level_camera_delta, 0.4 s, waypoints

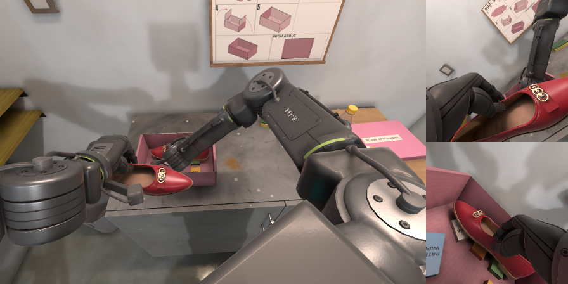R -121 608 444, -1 99 17, -10 -16 98, 0, tips 12 37 103, 18 49 104, 4 47 104, -8 36 47, -18 35 43. L -172 343 229, -2 96 27, 6 27 -96, 0, tips 12 -32 104, 19 -43 106, 5 -44 105, -9 -36 47, -18 -35 42. Base. Head -34 50. Camera 1468, 0 77 64, 100 0 0

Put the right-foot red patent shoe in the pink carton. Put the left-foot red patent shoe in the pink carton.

R501507500500500500500t501521490i499489495m501489493r500499501l500500500 L500500499500500500500t506468482i496516492m500510495r500500500l500500500 B500500500
